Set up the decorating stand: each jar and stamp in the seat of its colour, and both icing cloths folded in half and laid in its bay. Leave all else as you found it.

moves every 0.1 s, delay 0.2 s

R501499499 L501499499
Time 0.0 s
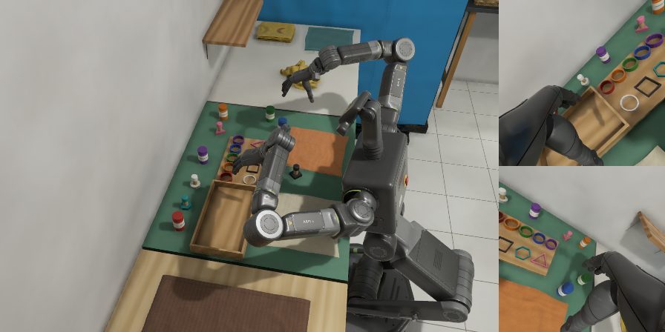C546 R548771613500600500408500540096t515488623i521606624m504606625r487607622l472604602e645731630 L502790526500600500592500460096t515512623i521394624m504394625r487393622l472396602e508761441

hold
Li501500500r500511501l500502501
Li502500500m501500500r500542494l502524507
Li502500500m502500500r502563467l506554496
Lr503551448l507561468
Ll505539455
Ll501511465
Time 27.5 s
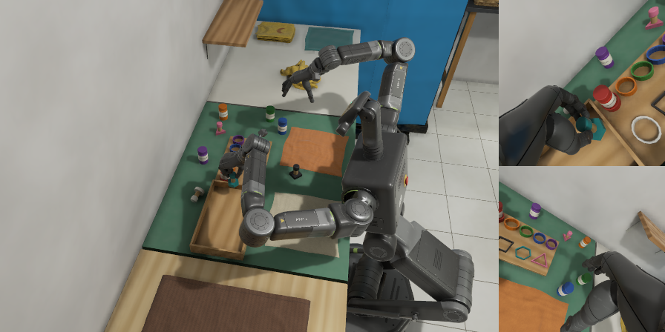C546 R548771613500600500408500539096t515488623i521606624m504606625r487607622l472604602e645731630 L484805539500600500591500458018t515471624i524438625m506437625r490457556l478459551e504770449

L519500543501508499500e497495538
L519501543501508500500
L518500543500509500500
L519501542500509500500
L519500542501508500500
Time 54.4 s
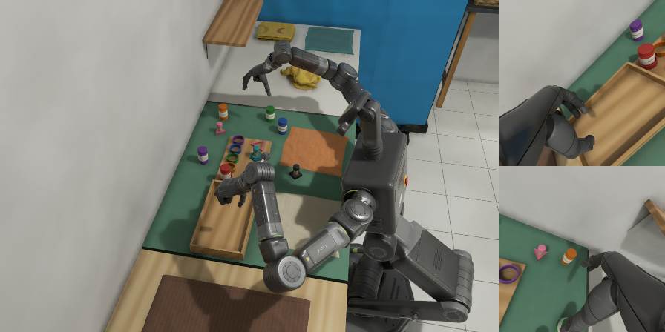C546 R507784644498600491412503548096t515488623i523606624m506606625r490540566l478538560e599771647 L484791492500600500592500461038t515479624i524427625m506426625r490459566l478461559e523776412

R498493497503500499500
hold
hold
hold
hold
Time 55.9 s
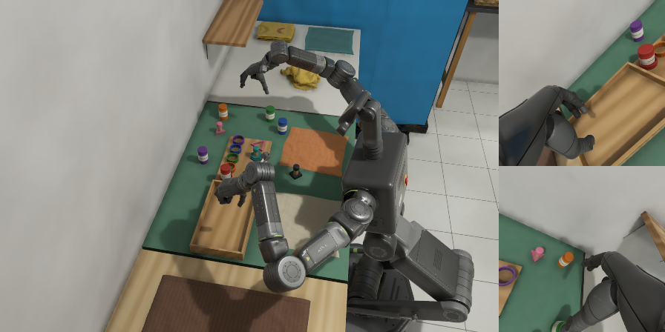C546 R505780642501600500412501548096t515488623i523606624m506606625r490540566l478538560e596766644 L484791492500600500592500461038t515479624i524427625m506426625r490459566l478461559e523776412

R489504505t500510501i500486501m500489500
R481509508500501500500t500511501i501486501m500488500
R475512510500502501500t500513500i501489500m500488500
R470515512501502501500t500512500i500496500m500488500
R466516514501502501500t500505500i500496500m500495500
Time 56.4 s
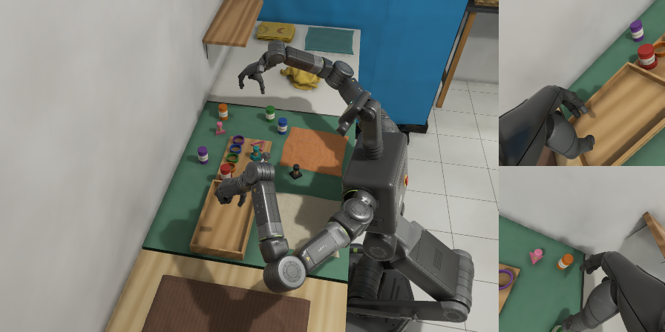C546 R501782644501600500412501548082t515497624i523592626m506597625r490540566l478538560e593767643 L484790492500600500592500461038t515479624i524427625m506426625r490459566l478461559e523776412

R464517515501503500500t500505500i500497500m501495500
R464517515500503500500t500508500i500496500r500501500
R464516515500503501500t500502500i500499500m500498500
R465518514t500506500i500497500m500496500
R468523513501502501500t500498500i500500499m500499500
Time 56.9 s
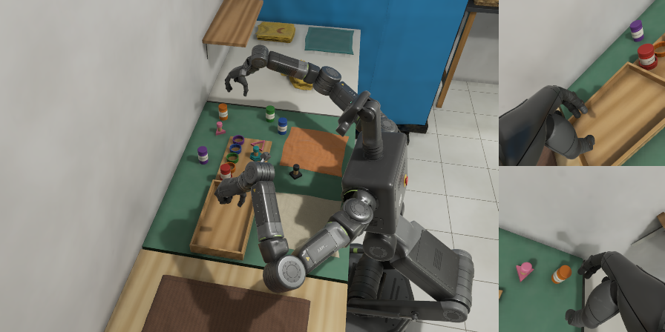C546 R484790651501600500414501552060t515509624i524585626m507585625r490540566l478538560e579769635 L484791492500600500592500461038t515479624i524427625m506426625r490459566l478461559e523776412

R474528511501502501500i500500499
R483534508i500501500
R491536504m500501500
R498534502
R501530501e503515507
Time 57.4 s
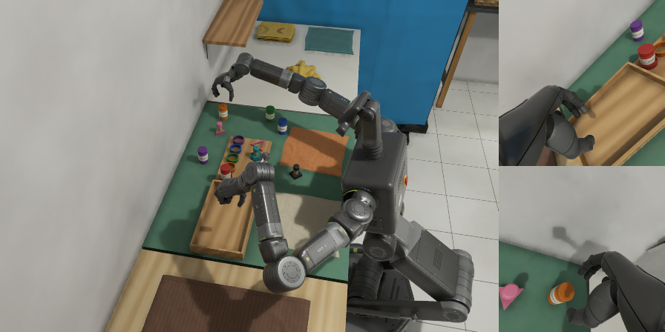C546 R469803657500600500416500554058t515510624i524584625m507584625r490540566l478539560e564772622 L483791492500600500592500461038t515479624i524427625m506426625r490459566l478461559e523776412

R502525501e503511506
R502521500
R501515499
R501510499
hold
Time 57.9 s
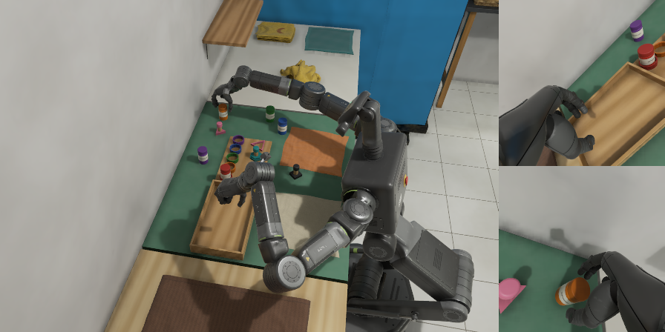C546 R468818658500600500416500554059t515510624i524584625m507584625r490540566l478539560e565779625 L484791492500600500592500461038t515479624i524427625m506426625r490459566l478461559e523776412

R502501500
hold
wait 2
Rt500503500i500497500m500497500
Rt500505500i500495500m500495500
Rt500505500i500495500m500495500
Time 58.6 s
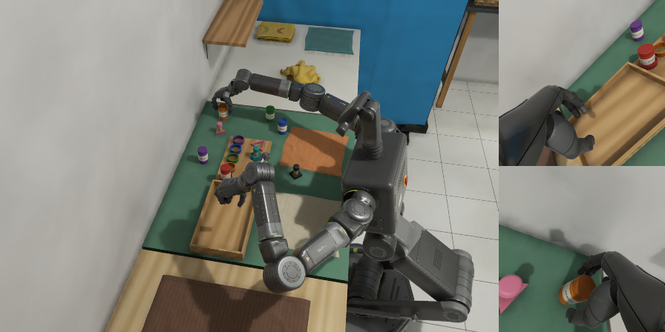C546 R468821658499600500416499554059t515510624i524584625m507584625r490540566l478539560e565781625 L484791492500600500592500461038t515479624i524427625m506426625r490459566l478461559e523776412

Rt500504500i500495500m500495500
Rt500504500i500495500m500495500
Rt500504500i500495500m500495500
Rt500504500i500495500m500495500
Rt500504500i500495500m500495500
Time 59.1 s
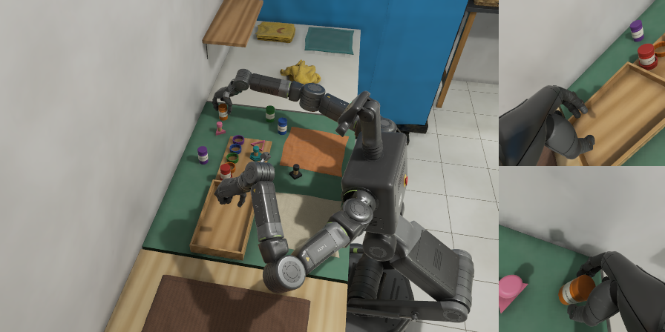C546 R468821658499600500416499554044t515516624i524576625m506576625r490540566l478539560e565781625 L484791492500600500592500461038t515479624i524427625m506426625r490459566l478461559e523776412

Rt500504500i500495500m500495500
Rt500504500i500495500m500495500
Rt500499500i499500500m500495500
Rt500505499i499498499m500498499
Rt501512498i499495499m500496498r500500498l501501498
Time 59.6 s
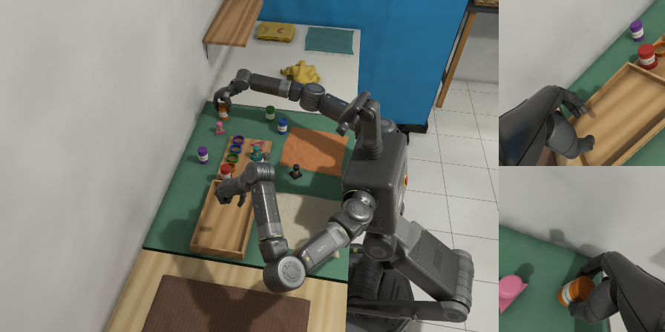C546 R468821658499600500416499554035t515520625i524570626m506570626r490540566l478539560e565781625 L484791492500600500592500461038t515479624i524427625m506426625r490459566l478461559e523776412

Rt501517496i500493498m500495497r500500497
Rt501513498i500494499m500495498l501501497
Rt500513498i499493499r500500497
Rm499494499r500500497l500500498
Rr500500497l500500498
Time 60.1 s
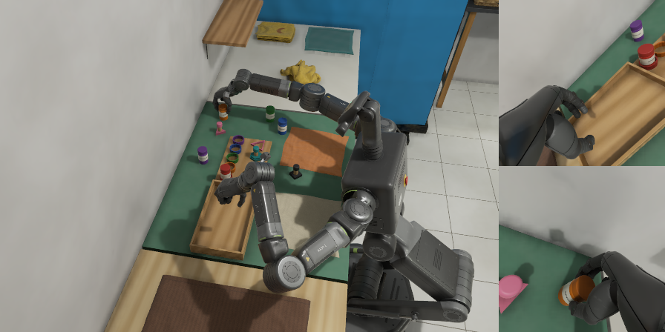C546 R468821658499600500416499554033t515521624i524570625m507569625r490540563l479540557e565781625 L484791492500600500592500461038t515479624i524427625m506426625r490459566l478461559e523776412

Rt501514497i499492498m500493498r500500497l500500498
Rl500501498
R502495500t502515497r500501497l500501498
R502489500l500501498
R502480499l500501498
R501471499t501516496i499492498r499501499
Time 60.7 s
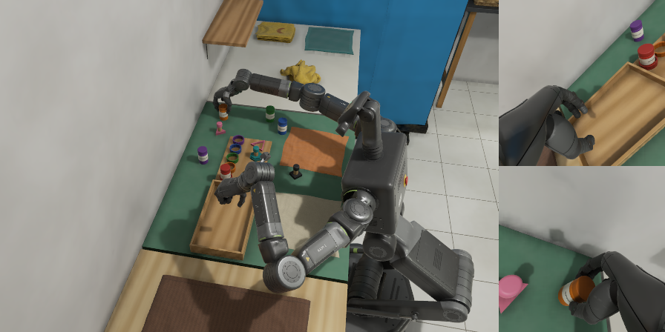C546 R468820658500600500416499554033t515521624i524570625m506569625r490541559l479540553e565780625 L484791492500600500592500461038t515479624i524427625m506426625r490459566l478461559e523776412

R502464495t501517496i499491498m499493497r499501499l500501499
R503459488500499500500t502518496m499492497
R504466476500497500500r500501499
R505478464500496500500
R507492455500495499500
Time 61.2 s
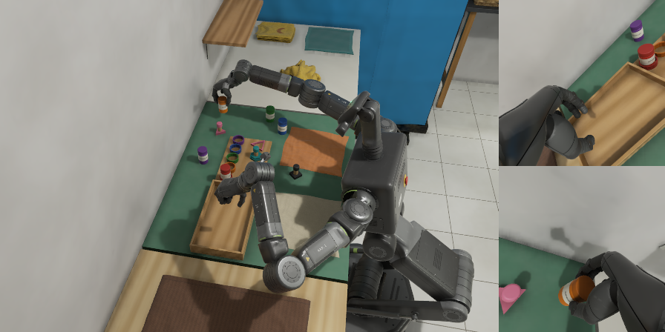C546 R468807656499600500416499554032t515522624i524570625m506569625r490542556l478542551e564774623 L484791492500600500592500461038t515479624i524427625m506426625r490459566l478461559e523776412

R507498451500494500500e509500511
R507499450500494500500
R507498451499494500500
R506498450499494500500
R506499451499494500500
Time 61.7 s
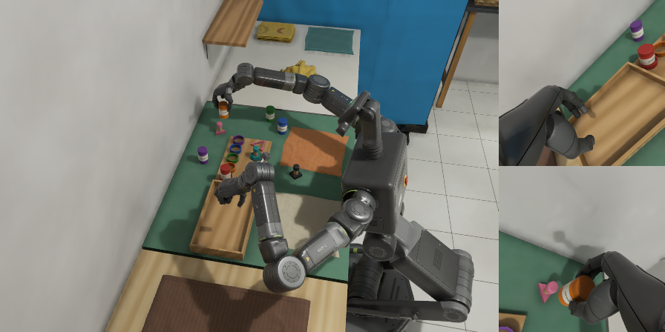C546 R470802635499600501412499547032t516522624i524570625m506569625r490543556l478542551e569772628 L484791492500600500592500461038t515479624i524427625m506426625r490459566l478461559e523776412

R506499451500494499500
R507499451500494499500e494497493
R506498450500494500500e494494492
R507498451499494500500e492496491
R506498451499494500500e489499488
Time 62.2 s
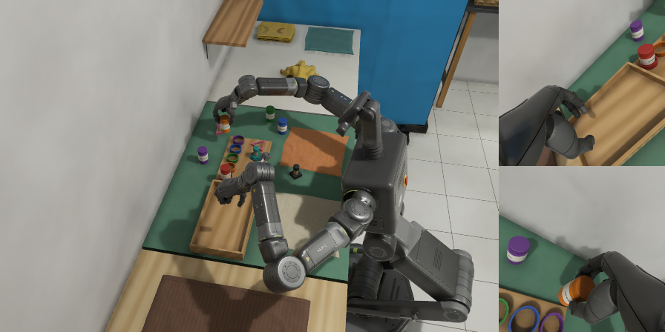C546 R473802611500600501407500538032t516522624i524570625m506569625r490543556l478542551e568772627 L484791492500600500592500461038t515479624i524427625m506426625r490459566l478461559e523776412

R506499451500494500500e488499486
R506499451500494500500e488498485
R507498451500494500500t500518496i499490498m501493498e487497483
R507502454499495500500e488500484
R506507460499495500500
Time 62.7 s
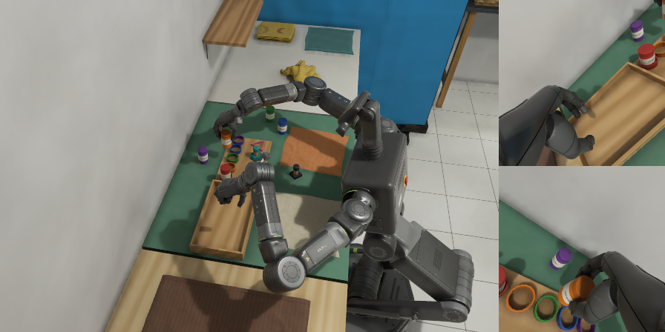C546 R475802586500600501404500528032t516522624i524570625m506569625r490543556l478542551e564771622 L483791492500600500592500461038t515479624i524427625m506426625r490459566l478461559e523776412

R504516472
R502521485500498500500
R502521496500499500500
R502516500t503517496
R502508501
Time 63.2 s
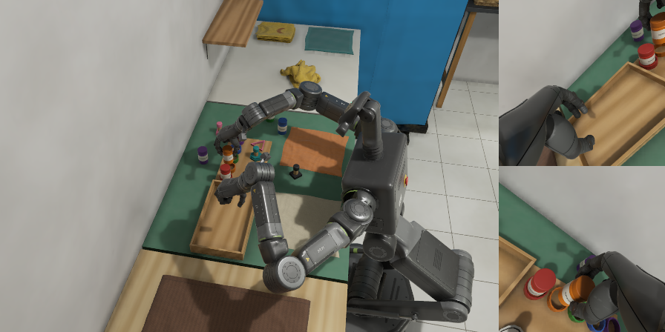C546 R477807569500600500402500522032t514522624i524570626m507569625r490543556l478542551e559773616 L484791492500600500592500461038t515479624i524427625m506426625r490459566l478461559e523776412

R501503500
hold
hold
hold
hold
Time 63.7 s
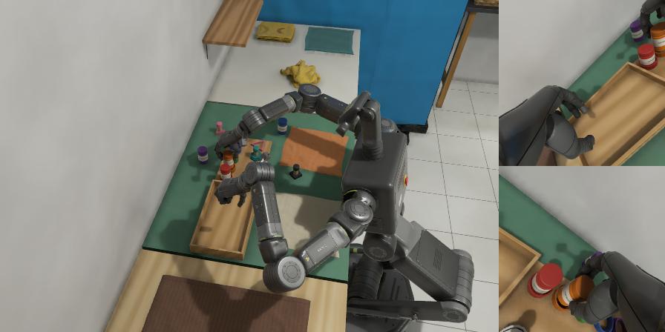C546 R477812569500600500402500521032t515522624i524570626m507569625r490543556l478542551e559776617 L484791492500600500592500461038t515479624i524427625m506426625r490459566l478461559e523776412

hold
R502498501
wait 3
R502502502
R502506502
R502509502
R502509501
R502509501
R501507500
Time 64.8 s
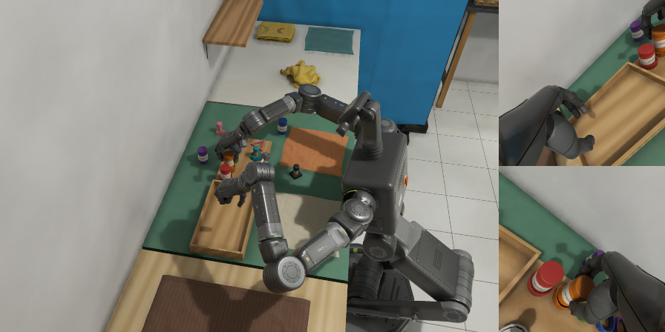C546 R477814569500600500402500521032t515522624i524570626m507569625r490543556l478542551e560777618 L484791492500600500592500461038t515479624i524427625m506426625r490459566l478461559e523776412

R501503500
R501500500
hold
hold
Rt501509499i499495499m500496499
Rt501500500i500499500m500499500
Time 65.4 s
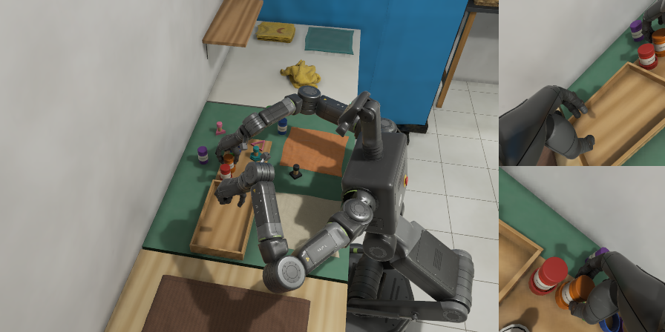C546 R477817569500600500402500521032t515522624i524570626m507569625r490543556l478542551e560779618 L484791492500600500592500461038t515479624i524427625m506426625r490459566l478461559e523776412

Rt500499500i500501500m500501500
Rt500499500i500502500m500502500
Rt500499500i500503500m500503500
Rt500498500i500503500m500503500
Rt500493500i500508500m500509500r500500503l501498502
Rt499491500i500510500m500511500r500499504l500499503
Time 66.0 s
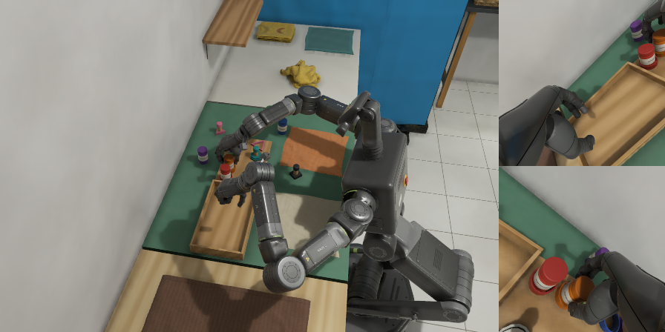C546 R477817569500600500402500521037t516519625i524572626m507571626r490543556l478542551e560779618 L484791492500600500592500461038t515479624i524427625m506426625r490459566l478461559e523776412

Rt499493500r500498507l501498505
Rl500499504
Ri499501500r500501503
Rr500500502l500500502
Rr500500502
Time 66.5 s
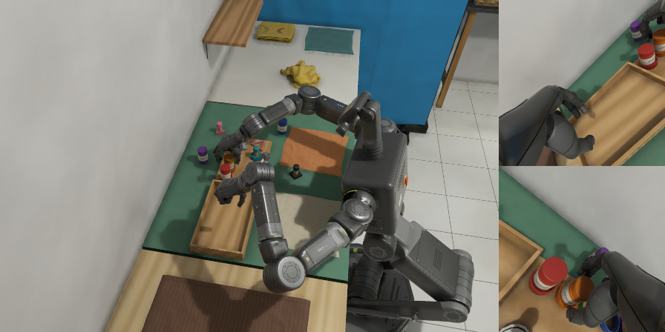C546 R477817569500600500402500521057t515510625i524583626m507583626r490541563l479540556e560779618 L484791492500600500592500461038t515479624i524427625m506426625r490459566l478461559e523776412

Rl500500502
hold
Rr500499501l501500501
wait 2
R501493501
R501486501e500490499
R502475501
R503470503
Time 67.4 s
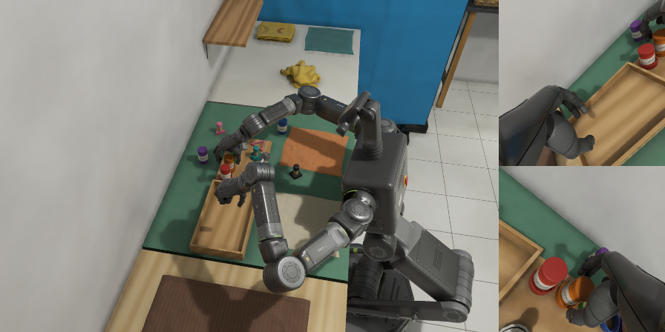C546 R477817570500600500402500521058t515510625i523583626m507583626r490540566l479540559e560779618 L484791492500600500592500461038t515479624i524427625m506426625r490459566l478461559e523776412

R508468512
R514473524500501500500
R520483535500502500500
R523493541
R524498542500501500500e528502530
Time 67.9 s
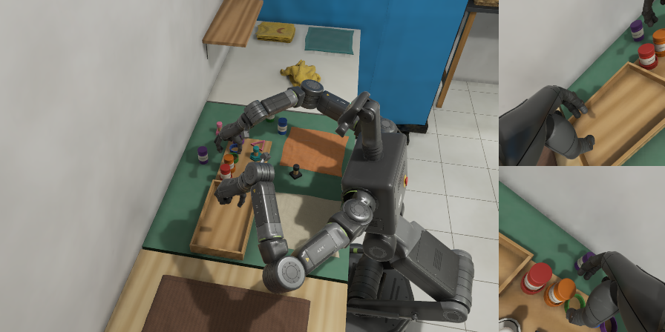C546 R479805572500600500402500521058t515510625i523583626m507583626r490540566l479540559e562772620 L483791492500600501592500461038t515479624i524427625m506426625r490459566l478461559e523776412

R524499542500501500500e530502529
R524499543500502500500e531502527
R524499543
R524499542500502500500
R524499542
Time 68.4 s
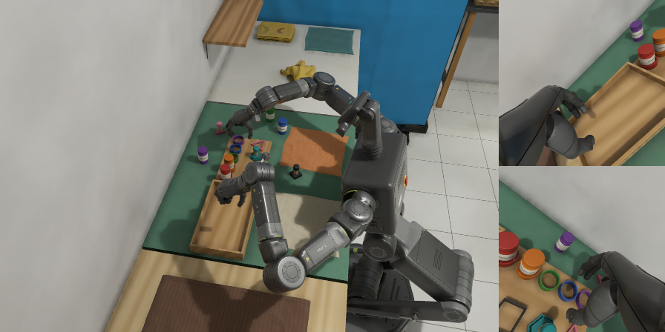C546 R491803594500600500403500524058t515510625i523583626m507583626r490540566l479540559e577773635 L484791492500600500592500461038t515479624i524427625m506426625r490459566l478461559e523776412

R524499542500502500500
R524499543
R524499542e533502515
R524499542500501499500
R524498542500502500500
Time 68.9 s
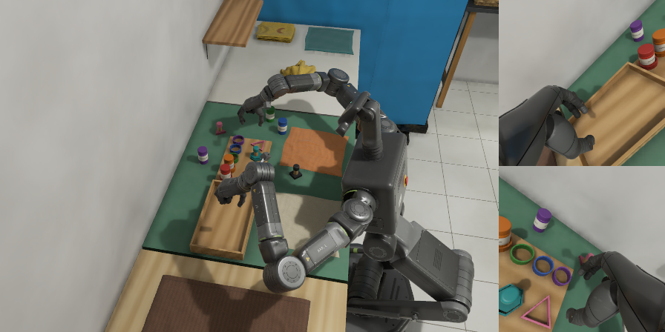C546 R502803614499600500404499527058t515510625i523583626m507583626r490540566l479540559e593776645 L484791492500600500592500461038t515479624i524427625m506426625r490459566l478461559e523776412

R524499542500502500500
R524499542500502500500
R524499542
R524500542500502500500
R523503539e527502504
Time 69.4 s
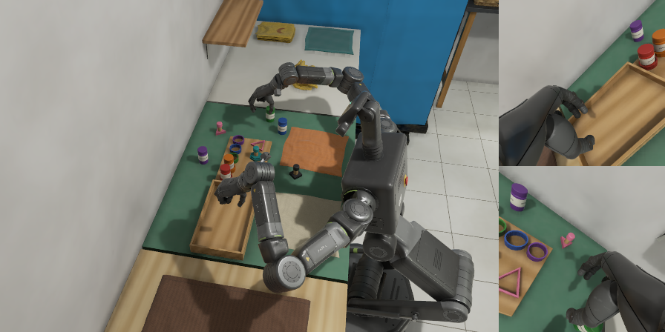C546 R514803635500600500404500529058t515510625i523583626m507583626r490540566l479540559e609778650 L484790492500600500592500461038t515479624i524427625m506426625r490459566l478461559e523776412

R518512531
R513523522501501500500
R507529511
R503528503
R501524500500500500500
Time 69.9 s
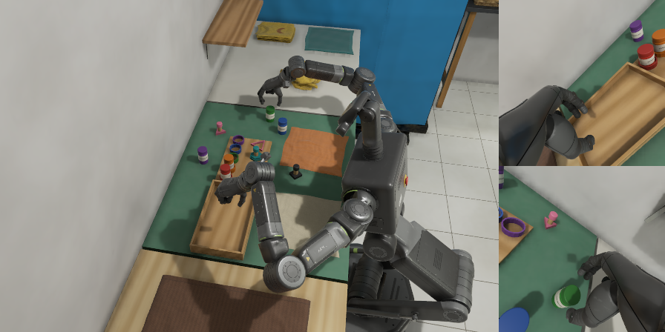C546 R523807652500600500405500531058t515510625i523583626m507583626r490540566l479540559e622781652 L484790492500600500592500461038t515479624i524427625m506426625r490459566l478461559e522776412

R500520499
R500515499
R501510499
hold
hold
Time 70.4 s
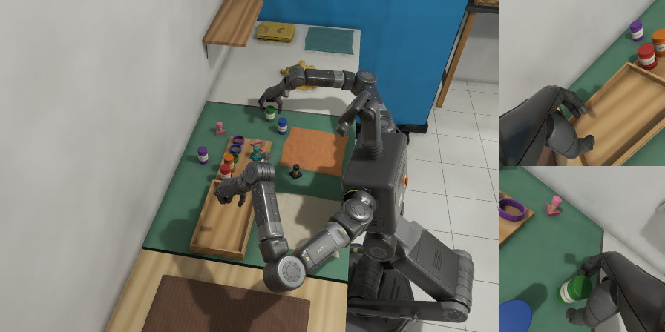C546 R524819653500600500405500532058t515510625i523583626m507583626r490540566l479540559e624784652 L484790492500600500592500461038t515479624i524427625m506426625r490459566l478461559e522776412

hold
hold
hold
R500499499
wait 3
Rt500504500i500496500m499495500
hold
Rt500504500i500496500m500495500
Rt500504500i500495500m500494500
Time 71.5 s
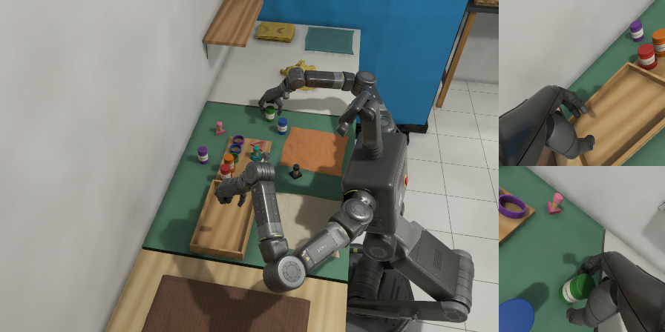C546 R524821653500600500405500532057t515510625i523582626m507582626r490540566l479540559e624785652 L484790492500600500592500461038t515479624i524427625m506426625r490459566l478461559e522776412

Rt500504500i500495500m500494500
Rt500504500i500494500m500494500
Rt500504500i500494500m500494500
Rt500505500i500493500m500494500
Rt500505500i500493500m500494500
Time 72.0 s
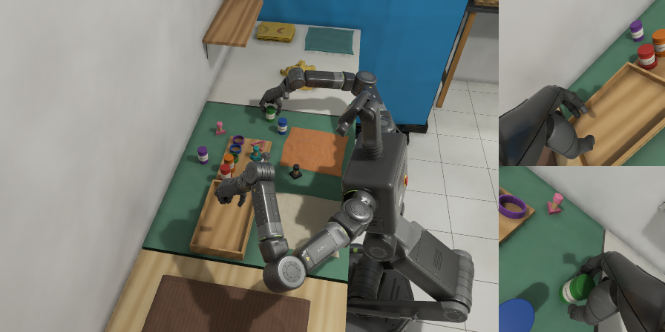C546 R524821653500600500405500532042t515517625i523575626m506573626r490540566l479540559e624785652 L484790492500600500592500461038t515479624i524427625m506426625r490459566l478461559e522776412

Rt500502499i500498499m500499499
Rt501508498i500496498m500497498r500500499
Rt501516497i499493498m500494497r500500497l500500497
Rt501519496i499491498m500492497
Rr500500497
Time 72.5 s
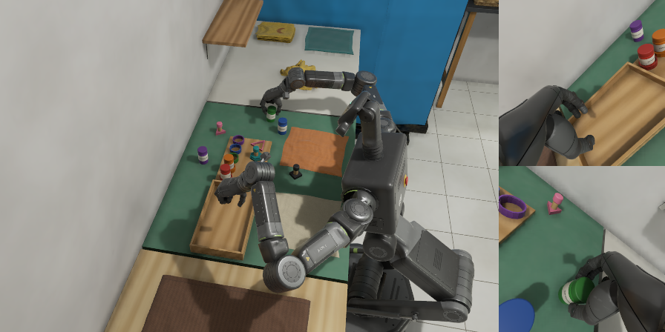C546 R524821653500600500405500532035t515519624i524570625m506568625r490540566l479540559e624785652 L484790492500600500592500461038t515479624i524427625m506426625r490459566l478461559e522776412

Ri499490497m500491497r500500497l501501498
Ri499490498l501501498
Rr500500497l500501498
hold
Rt502518497r500501497l500500498
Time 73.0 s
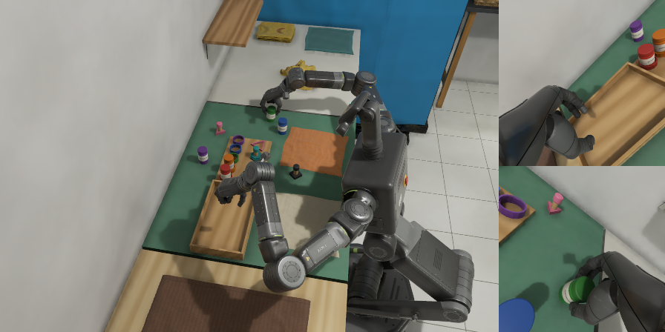C546 R524821653500600500405500532033t515521624i524569625m507568625r490540561l479540555e624785652 L484790492500600500592500461038t515479624i524427625m506426625r490459566l478461559e522776412

R500498499
R500492499t502518496r500501498l500501498
R501484499
R501474499
R500466498r499501499l500500499
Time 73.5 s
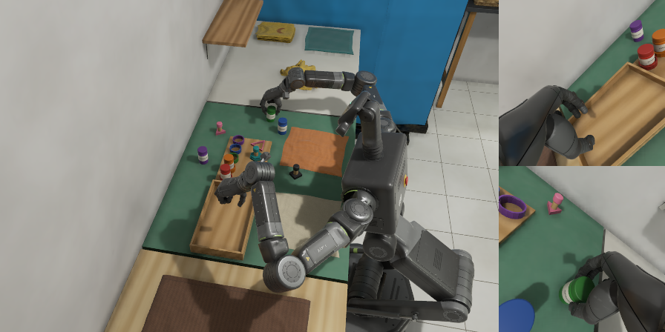C546 R523821653500600500405500532033t515521625i524569626m507568625r490541558l479541553e624785652 L484790492500600500592500461038t515479624i524427625m506426625r490459566l478461559e522776412

R496460492e487487499
R491460484500499500500e482485498
R484472472t503518496r500502499e476488497
R478486462500498500500e469491495
R474496457500498500500
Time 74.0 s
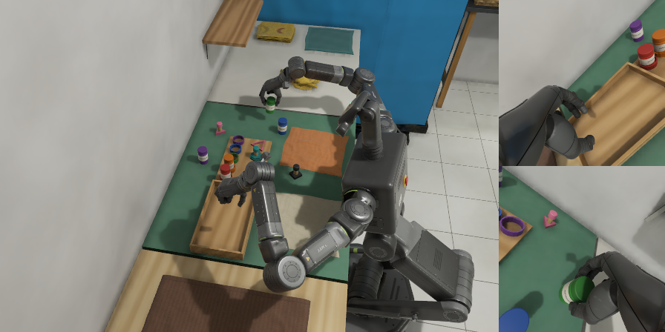C546 R523807651500600500405500532033t515521624i524569626m507568625r490542556l478542551e620780652 L484790492500600500592500461038t515479624i524427625m506426625r490459566l478461559e522776412

R474498457500498500500
R475500456500498500500
R475499456500498500500
R475498456500498500500
R475498457500498500500e465493485
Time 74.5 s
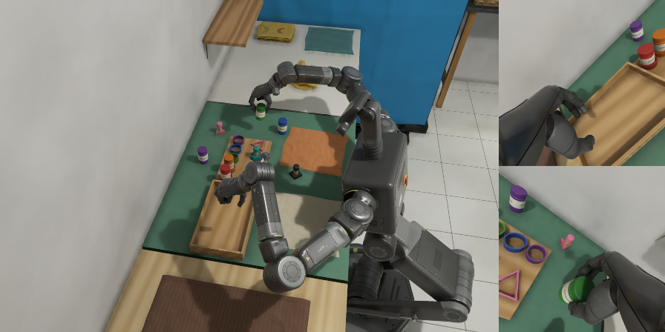C546 R510802631500600500404500528033t516521624i524569626m507568625r490543556l478542551e604777649 L484791492500600500592500461038t515479624i524427625m506426625r490459566l478461559e523776412

R475499457500498500500e465492483
R474499457500498501500e464493480
R474499457500498501500e464496478
R475498457500498501500e465495476
R476499457500498500500
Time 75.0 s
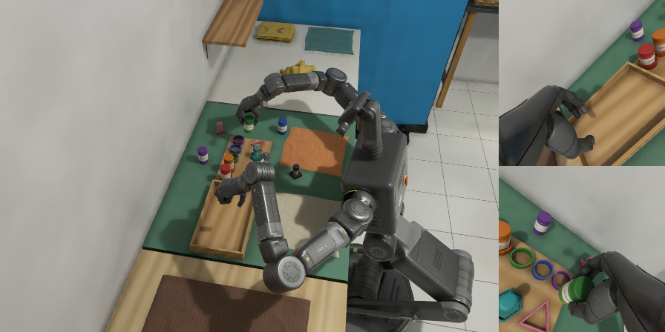C546 R497802609501600500403500525033t516521624i524569626m507568625r490543556l478542551e587774641 L484791492500600500592500461038t515479624i524427625m506426625r490459566l478461559e523776412

R475500458500498500500t501518496m499492498
R478505462
R482511468499499501500
R489518480499499501500
R496521492
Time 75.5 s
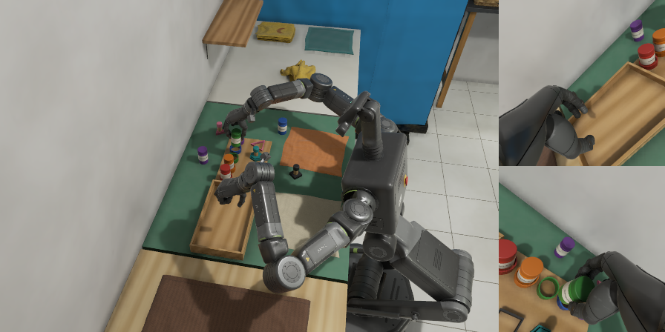C546 R484802589501600501402501522033t516521624i524569626m506568625r490543556l478542551e570772629 L483791492500600500592500461038t515479624i524427625m506426625r490459566l478461559e523776412

R500519499e499507500
R502513501
R502506500
R502501500500500500500
R501499500
